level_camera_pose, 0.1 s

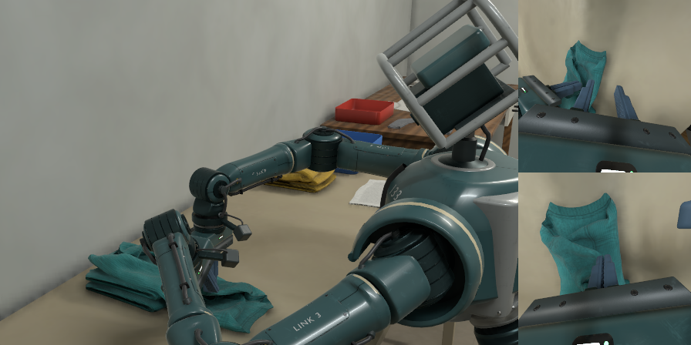R -95 606 1168, -1 100 -4, -43 -4 -90, 2. L -92 571 1048, 25 83 50, -35 56 -75, 38. Base. Camera 676, 0 30 95, 100 0 0
R476651542499600496457496410002 L477643512525583550465556425038 B500500500

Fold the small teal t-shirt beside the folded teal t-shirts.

R476651542499600496458495410002
